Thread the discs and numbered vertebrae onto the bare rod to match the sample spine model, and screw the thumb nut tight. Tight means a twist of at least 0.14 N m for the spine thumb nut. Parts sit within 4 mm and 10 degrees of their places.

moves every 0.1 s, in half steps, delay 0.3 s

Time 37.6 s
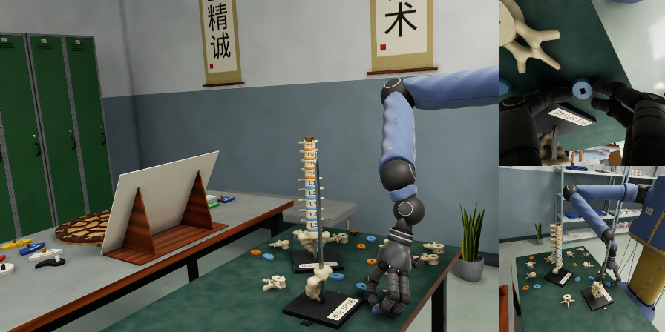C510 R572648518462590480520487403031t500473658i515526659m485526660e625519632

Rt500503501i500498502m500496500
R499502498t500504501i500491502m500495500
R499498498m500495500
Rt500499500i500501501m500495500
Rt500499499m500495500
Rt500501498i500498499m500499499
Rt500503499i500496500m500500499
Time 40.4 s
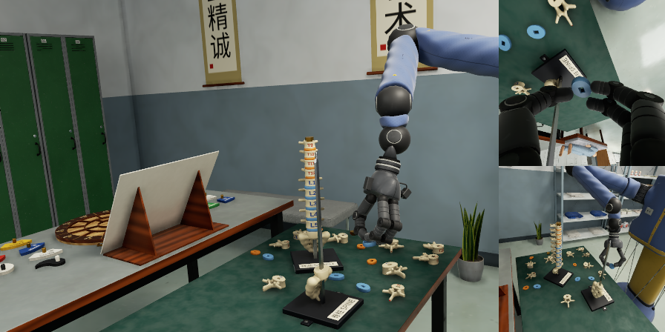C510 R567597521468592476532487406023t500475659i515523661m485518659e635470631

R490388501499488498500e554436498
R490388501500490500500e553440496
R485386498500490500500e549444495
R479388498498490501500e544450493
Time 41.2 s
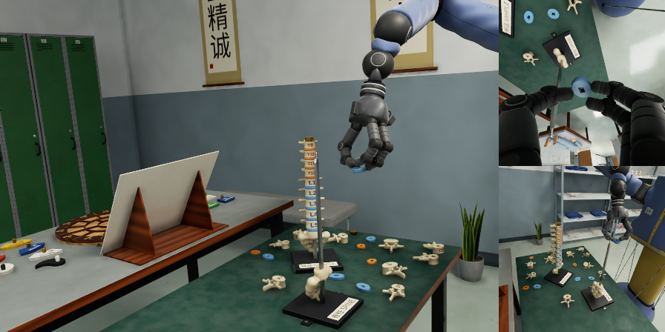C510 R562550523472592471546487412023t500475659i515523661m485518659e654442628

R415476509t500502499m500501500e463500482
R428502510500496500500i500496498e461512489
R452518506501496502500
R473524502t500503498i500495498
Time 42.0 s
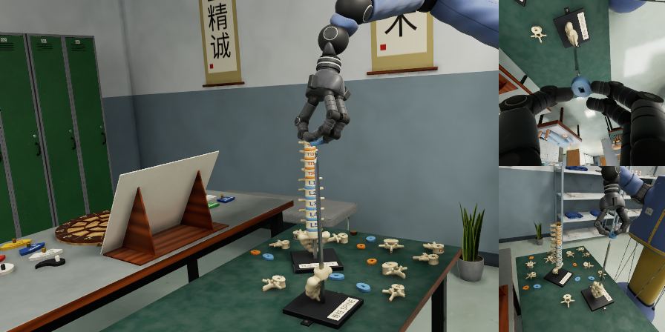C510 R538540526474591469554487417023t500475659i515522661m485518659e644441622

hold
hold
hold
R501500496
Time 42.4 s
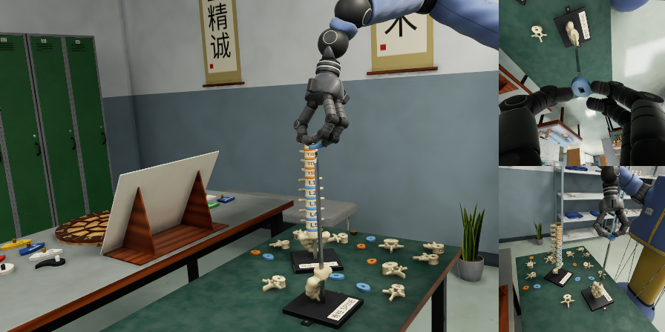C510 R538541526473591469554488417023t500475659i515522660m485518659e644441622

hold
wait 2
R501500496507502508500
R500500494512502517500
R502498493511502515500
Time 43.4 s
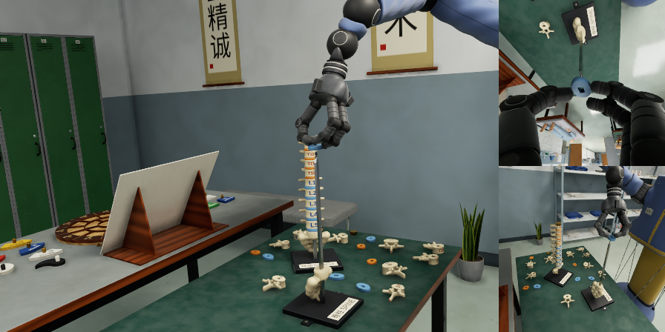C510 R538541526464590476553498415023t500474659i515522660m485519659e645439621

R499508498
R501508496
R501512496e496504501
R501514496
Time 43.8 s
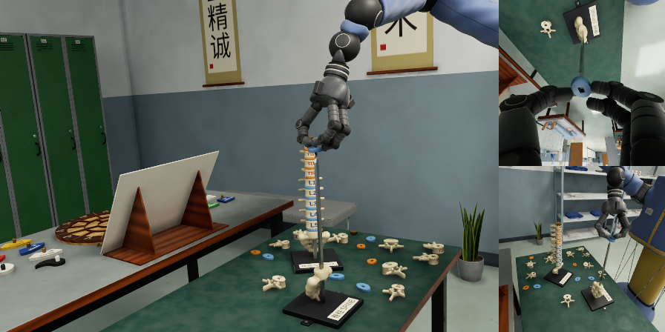C510 R537543526464590476553499415023t500474659i515522660m485519659e644440621

R501518498
R501524498
R501528498
R501536498
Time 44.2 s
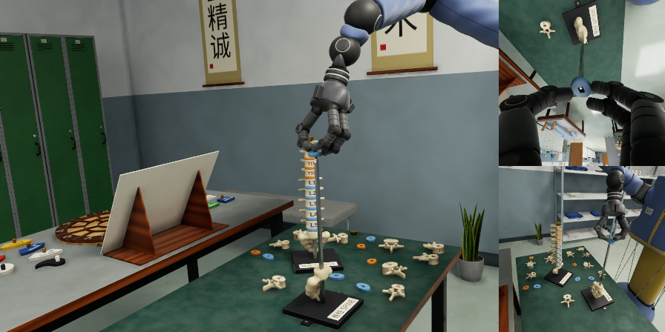C510 R537546526464590476553499415024t500474660i515522660m485519659e643441621

R501542498
R501554496e481532508
R499564496e480536510
R499576496e474548510
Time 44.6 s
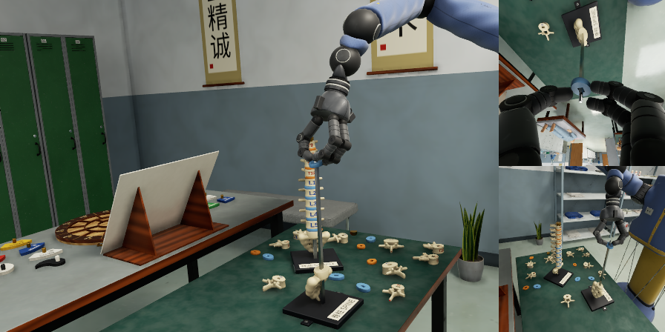C510 R538554526464590476553499415024t500474660i515522660m485519659e640446623

R499586498e471558513
R501590498e471562513
R501590496e471564513
R501590496e472564511
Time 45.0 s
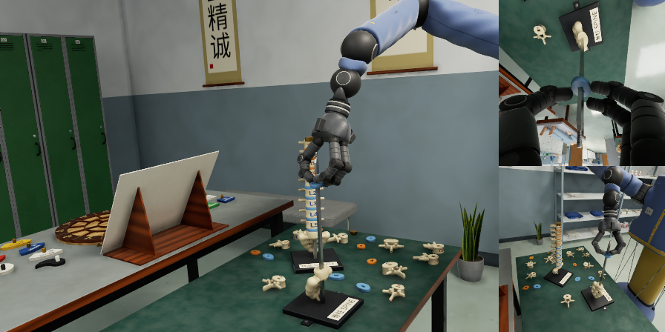C510 R537569526464590476553499415024t500474660i515522660m485519659e635454624

R501590498e474566510
R501590498e476568510
R501590498e476570510
R501590498e477570507
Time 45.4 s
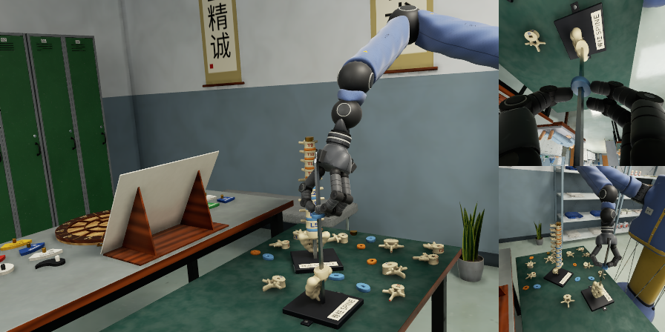C510 R537589525464590476553499415024t500474660i515522660m485519659e628467626

R501586498e478568505
R501574498e485560507
R499558498e489550505
R501540498e492536502
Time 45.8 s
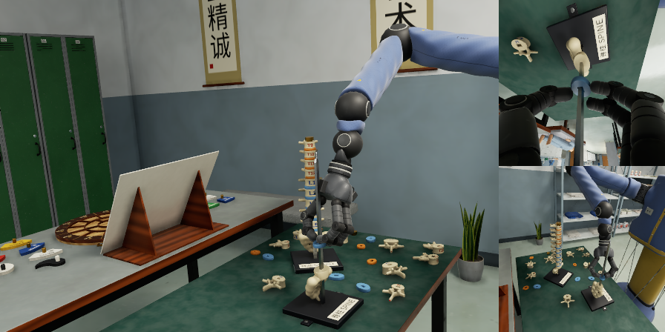C510 R538608525464590476553498415024t500474660i515522660m485519659e623480627

R501526498
R499514498t500504498i500497500
R499506498
hold
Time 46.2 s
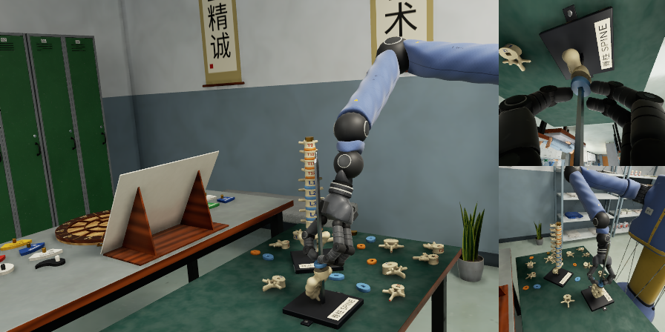C510 R538618525464590476553499415024t500474660i515522660m485519659e621488627

hold
Rt500502499i500497499
R501500496t500501500i500499500
Rt500499500i500501500m500501500
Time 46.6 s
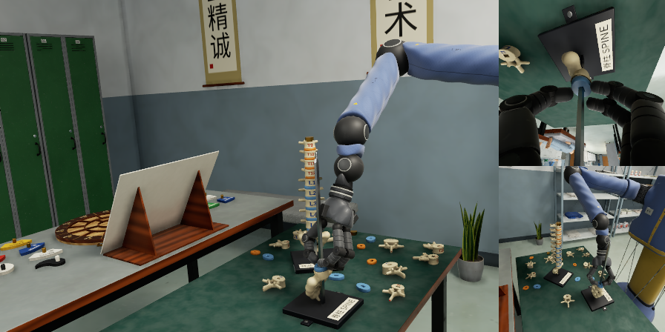C510 R537619525464590476553499415023t500475659i515522661m485519659e621489627

R501496498t500498500i500503500m500503500
R502490499t500496500i500504500m500504500
R504482501t500494500i500506500m500508500
R507472502t500489502i500512502m500515503
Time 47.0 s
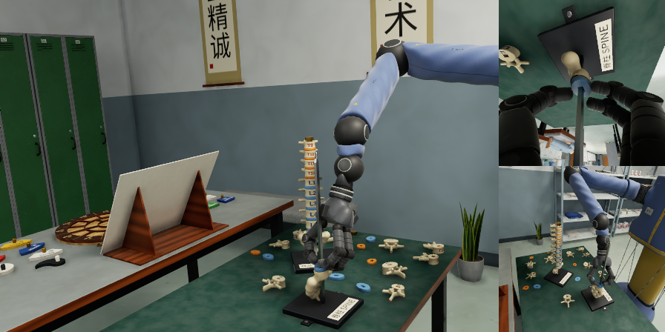C510 R538619525464590476553499415025t500474660i515523661m485519659e621489627

R515462508500496500500
R534462521500488500500t500495501i500507501e548472527
R553466536498478499500e571474539
R569472546497470497500
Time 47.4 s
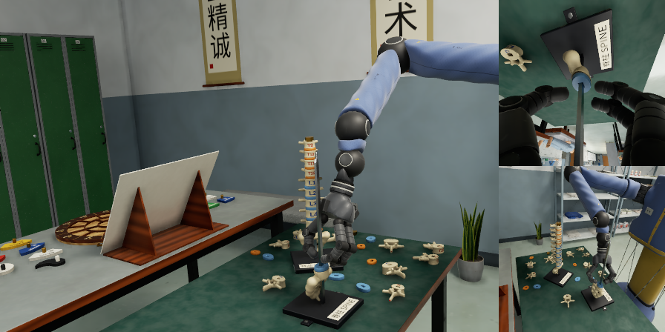C510 R539613526464590475554499416047t500464661i515534662m485532662e624485629

R575476552494464495500
R575482552494460495500
R570488552493460496500e590496541
R567494548494462495500e577494533
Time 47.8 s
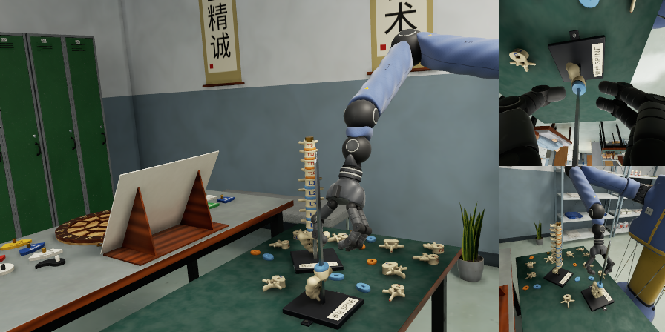C510 R552608536470590467569497428051t500463661i515536662m485536662e641480638

R565498549494462495500e566494524
R565506549497460497500
R563512550497460497500
R561522550497460497500
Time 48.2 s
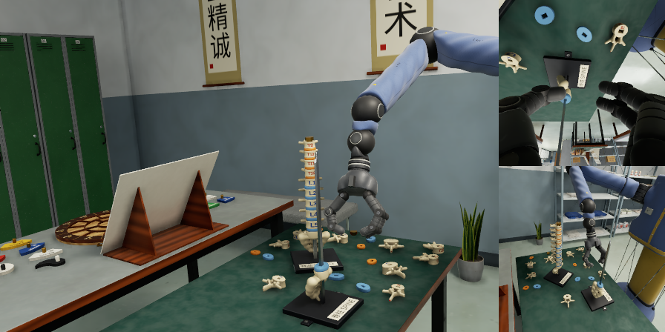C510 R567606546483589457586493450051t500463661i515536662m485536662e657479645

R559532549499462496500e527520515
R558540547501462498500e521532514
R558546547501460498500e517544516
R558554545501460498500e510548514
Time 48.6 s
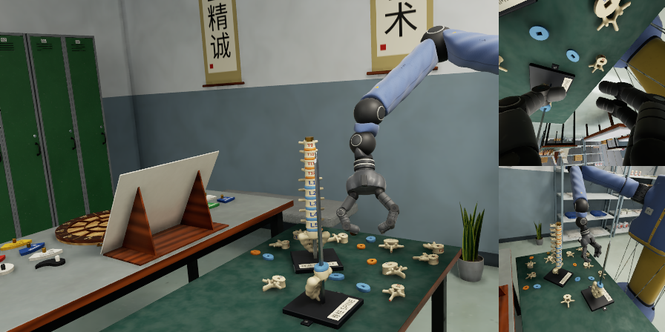C510 R580611557496588452597491476051t500463661i515536662m485536662e666480648

R555558542503462497500e499540509
R545560532504466499500e491548505
R534558523504472499500e489548505
R521550514501480498500e482534501
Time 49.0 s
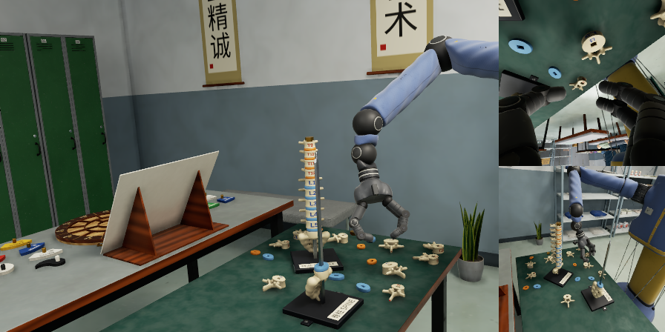C510 R592622567510588453600491504051t500463661i515536662m485536662e669489651

R510536505501488498500
R504522499502494499500
R503512497502496499500
hold
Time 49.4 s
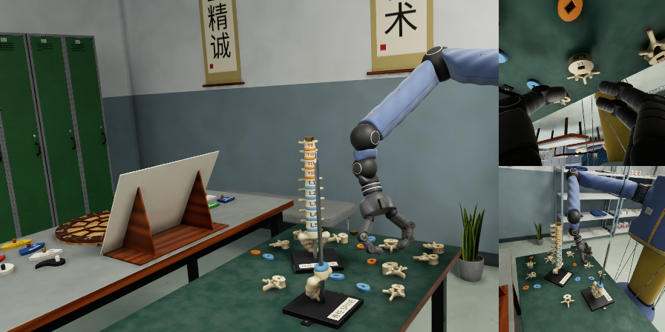C510 R597632571517588456598490519051t500463661i515536662m485536662e666496651

hold
hold
hold
R499514498
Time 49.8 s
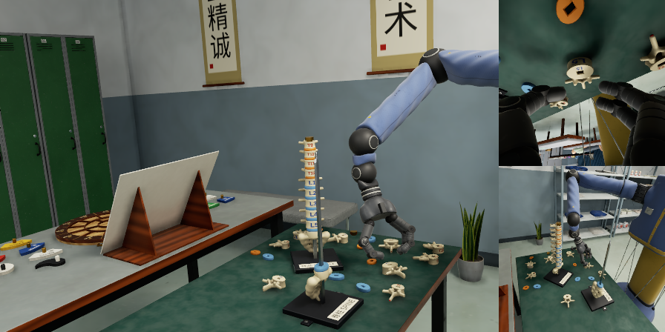C510 R598634571518588456597490520051t500463661i515536662m485536662e664497651

R498530499500498500500
R498538499e495542504
R499534498e506554506
R502526499e508542506
R501516498e503524503
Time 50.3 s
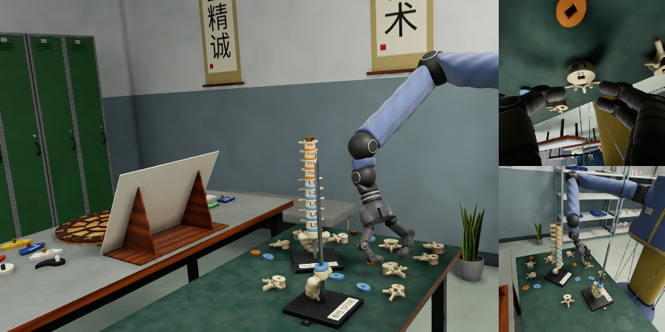C510 R597639571519588456597490521051t500463661i515536662m485536662e663501651

R499508498
R499504498
R499500498
hold
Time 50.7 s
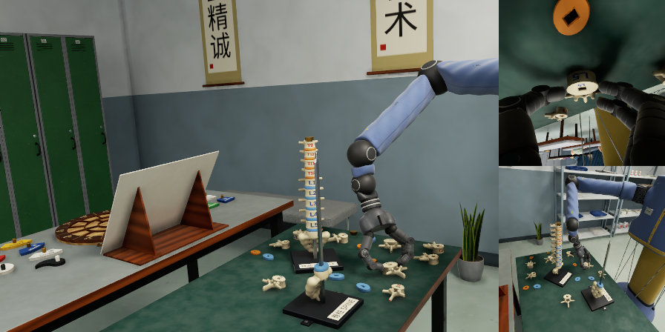C510 R597644572519588456597490521051t500463661i515536662m485536662e663507651

hold
hold
Rt500505498i500496498m500496498
Ri500495498
Rm500496498
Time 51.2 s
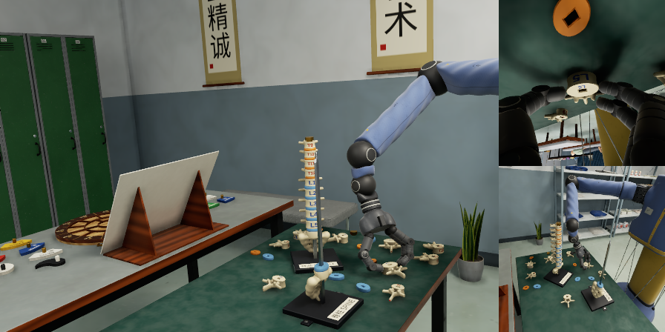C510 R597644572519588456597490521051t500463661i515536662m485536662e663507651

Rt500498500i500501500m500496499
Rm500498500
Rt500501500i500499500m500499500
Rt500503499i500497499m500498499
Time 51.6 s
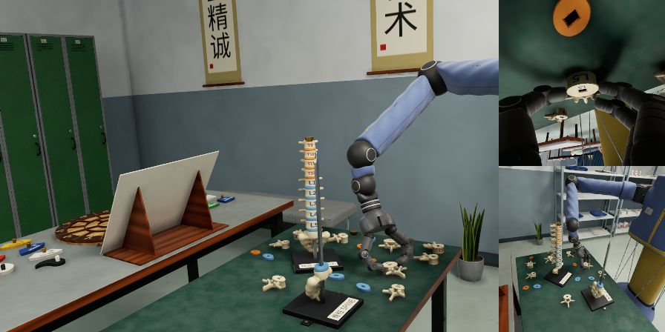C510 R597644572519588456597490521045t500465660i515535661m485531660e663507651

Rt500505498i500495498m500497499
hold
Rm500498499
Rt500505498i500494498m500496499
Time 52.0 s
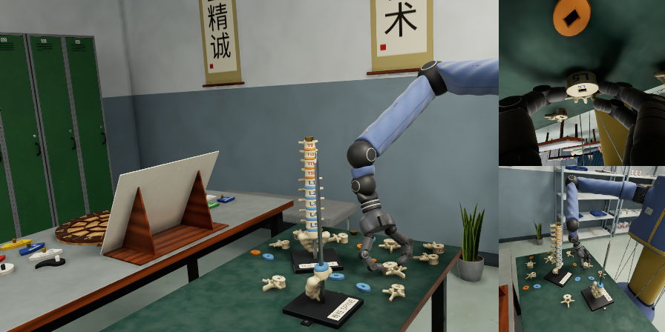C510 R597644572519588456597490521044t500466659i515535661m485529660e663507651

hold
hold
Ri500493498
Rt500505499
hold
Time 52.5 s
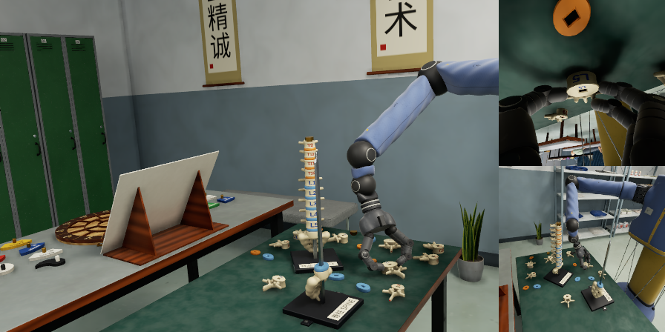C510 R597644572519588456597490521040t500467658i515534661m485524659e663507651

hold
R499494498
R499492498
R499486498
R501480498
R501468498502504499500
R499456498502510499500
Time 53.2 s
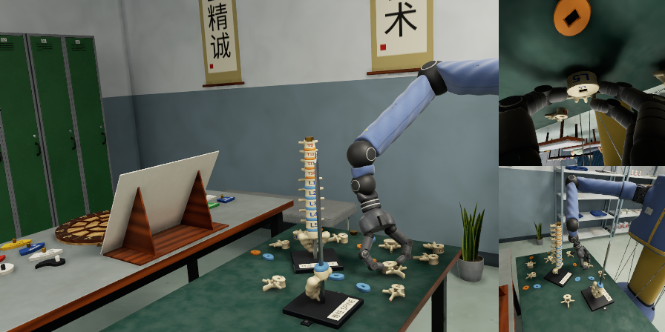C510 R597643572519588456597490521040t500467659i515534661m485524658e664506651

R497440497504518499500
R496426495506526498500
R491414490505532496500e544466507
R486408490505536496500e541460504
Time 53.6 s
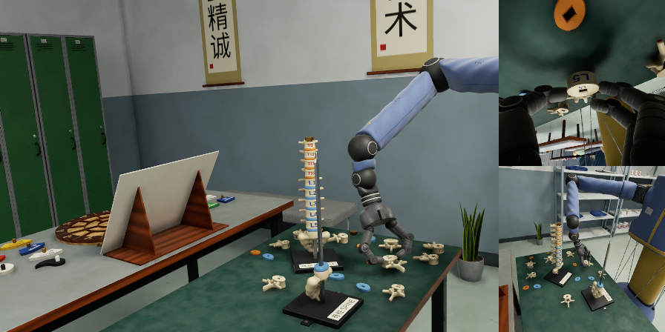C510 R597636572517588457598489516040t500467659i515534661m485524658e668503652

R481406487505538496500e539462503
R481408485505540496500e536466501
R480412483505540496500e534466502
R478412484506542498500e532468501
